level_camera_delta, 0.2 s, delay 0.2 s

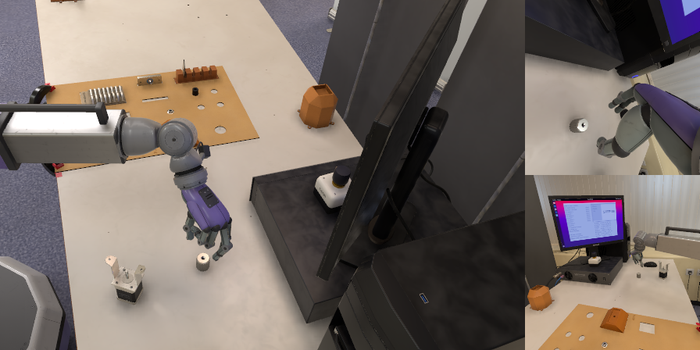R -24 820 565, -18 95 -27, 83 0 -56, 57, tips 15 11 122, 24 84 123, 6 84 123, -9 32 78, -18 32 70. Camera 921, 8 73 68, 99 -11 0

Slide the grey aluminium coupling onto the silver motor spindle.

R499524513501500499501t500500500i500500500m500499500r500500499l501500500
